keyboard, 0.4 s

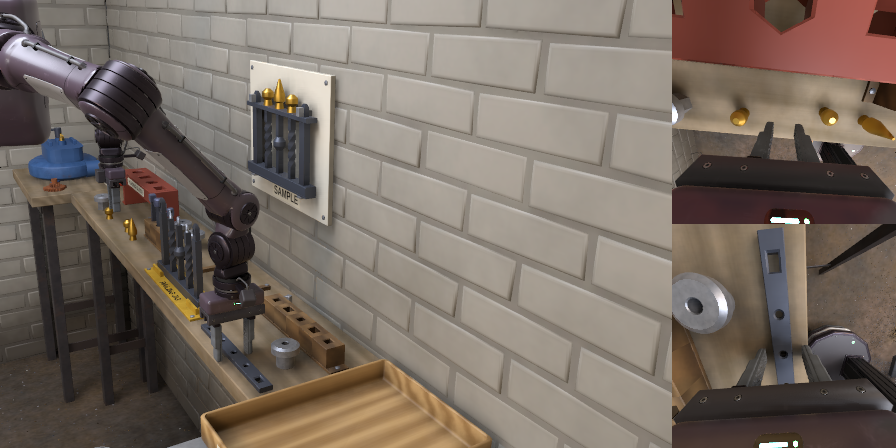R -178 624 1120, -1 100 0, -85 -1 -53, 50. L -635 579 1876, -1 100 0, 54 0 -84, 29. Base. Camera 1458, 1 31 95, 100 -3 0

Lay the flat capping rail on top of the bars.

R> x40
